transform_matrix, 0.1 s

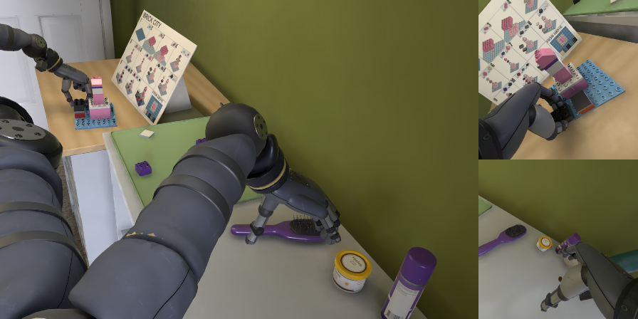R 370 -449 1051, 0 0 -100, 88 -48 0, 96, tips 15 -12 123, 21 106 124, 4 106 125, -13 107 122, -28 104 102. L 504 542 830, 2 0 -100, -91 42 -2, 25, tips 15 -24 124, 24 -64 125, 7 -65 124, -10 -43 56, -22 -42 51. Base. Camera -37 -701 1492, 62 56 -56, 71 -70 9
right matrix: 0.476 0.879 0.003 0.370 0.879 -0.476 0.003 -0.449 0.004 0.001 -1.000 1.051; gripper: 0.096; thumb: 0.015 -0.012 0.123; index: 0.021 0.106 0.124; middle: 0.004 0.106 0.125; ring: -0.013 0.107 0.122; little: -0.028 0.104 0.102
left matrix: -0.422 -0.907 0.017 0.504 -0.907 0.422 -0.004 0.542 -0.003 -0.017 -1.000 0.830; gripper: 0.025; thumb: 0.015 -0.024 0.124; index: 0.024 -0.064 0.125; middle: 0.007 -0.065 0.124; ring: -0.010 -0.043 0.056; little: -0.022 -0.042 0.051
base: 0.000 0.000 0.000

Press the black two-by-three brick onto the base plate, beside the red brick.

right matrix: 0.476 0.879 0.003 0.370 0.879 -0.476 0.004 -0.449 0.005 0.001 -1.000 1.051
left matrix: -0.443 -0.897 0.016 0.506 -0.897 0.443 -0.005 0.542 -0.002 -0.017 -1.000 0.829; gripper: 0.010; thumb: 0.020 -0.064 0.107; index: 0.021 -0.046 0.118; middle: 0.005 -0.046 0.116; little: -0.021 -0.042 0.051
